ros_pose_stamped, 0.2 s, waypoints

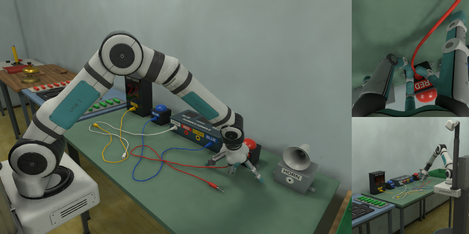R 656 -280 28, 45 10 -89, 86 24 46, 4, tips 0 -6 135, 106 -35 135, 14 12 132, -4 4 136, -107 -35 135. Base. Camera -67 -647 582, 65 64 -41, 70 -71 2
pose: {position: {x: 0.6555, y: -0.2804, z: 0.0284}, orientation: {x: 0.590, y: 0.772, z: 0.179, w: 0.153}}
gripper: {position: 0.0045}
thumb: {thumb_x: 0.0000, thumb_y: -0.0065, thumb_z: 0.1348}
index: {index_x: 0.1064, index_y: -0.0348, index_z: 0.1350}
middle: {middle_x: 0.0143, middle_y: 0.0125, middle_z: 0.1316}
ring: {ring_x: -0.0039, ring_y: 0.0036, ring_z: 0.1357}
little: {little_x: -0.1067, little_y: -0.0345, little_z: 0.1348}
base: {forward: 0.0000, left: 0.0000, turn_left: 0.000}

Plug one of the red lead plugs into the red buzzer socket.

pose: {position: {x: 0.6663, y: -0.2798, z: 0.0283}, orientation: {x: 0.589, y: 0.773, z: 0.180, w: 0.152}}
gripper: {position: 0.0000}
thumb: {thumb_x: 0.0000, thumb_y: -0.0010, thumb_z: 0.1305}
index: {index_x: 0.1060, index_y: -0.0343, index_z: 0.1350}
middle: {middle_x: 0.0102, middle_y: 0.0138, middle_z: 0.1310}
ring: {ring_x: 0.0007, ring_y: -0.0011, ring_z: 0.1319}
little: {little_x: -0.1070, little_y: -0.0345, little_z: 0.1348}
